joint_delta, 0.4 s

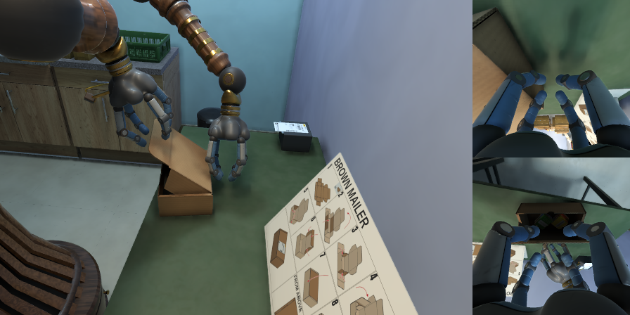R joints 28 94 -105 127 63 -80 60, 572 -16 1014, 35 0 -94, 68 69 25, 72, tips 0 -45 179, 46 0 179, 0 46 179, -46 0 179. L joints 14 91 -128 66 -42 44 59, 778 -30 869, -7 -42 -90, 84 46 -28, 34, tips 0 26 179, 27 0 179, 0 -27 179, -27 0 179. Torso joints 391. Base. Camera 667 -807 1453, 15 82 -55, 99 -13 6

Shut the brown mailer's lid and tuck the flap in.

R496511513535501475533500t500500500i500500500m500500500r500500500 L506504500520492491511501t500499500i500500500m501500500r499500500 T498 B500500500
